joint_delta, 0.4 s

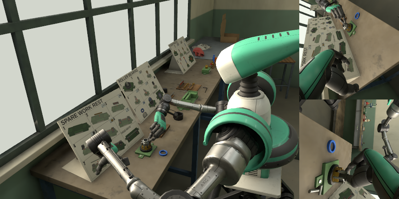R joints 32 36 -28 102 98 -76 -119, 464 -63 68, 47 57 -68, -72 69 8, 0, tips 15 37 124, 16 55 125, 7 44 68, -10 41 61, -22 40 55. L joints 52 74 -41 107 103 -66 -73, 496 283 147, 42 6 -91, -2 100 6, 39, tips 15 -10 125, 15 -83 126, 6 -44 74, -10 -40 66, -22 -39 59. Torso joints 274. Base. Camera -14 896 782, 40 -81 -42, -90 -43 -3

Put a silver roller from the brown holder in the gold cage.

R502500501501501499503500t500499500i500501500m500500501r500500500l500500500 L500500500500500500500499t500500500i500499500m500500500r500500499l501500499 B500500500
